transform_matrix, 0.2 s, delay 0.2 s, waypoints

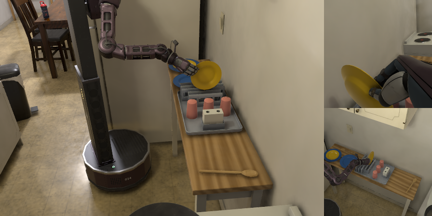R 349 -591 223, 81 -14 -57, -10 -99 11, 0, tips 13 31 103, 18 43 106, 4 41 103, -10 39 102, -23 41 92. Base. Camera -336 -1769 871, 32 78 -54, 91 -41 -4
matrix: 0.577 -0.095 0.811 0.349 0.031 -0.990 -0.139 -0.591 0.816 0.106 -0.568 0.223; gripper: 0.000; thumb: 0.013 0.031 0.103; index: 0.018 0.043 0.106; middle: 0.004 0.041 0.103; ring: -0.010 0.039 0.102; little: -0.023 0.041 0.092
base: 0.000 0.000 0.000

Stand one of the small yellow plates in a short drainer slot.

matrix: 0.582 -0.103 0.807 0.347 0.049 -0.986 -0.161 -0.594 0.812 0.133 -0.568 0.181; thumb: 0.011 0.054 0.092; index: 0.015 0.021 0.094; middle: 0.004 0.037 0.100; ring: -0.009 0.035 0.100; little: -0.023 0.042 0.092
base: 0.000 0.001 0.000
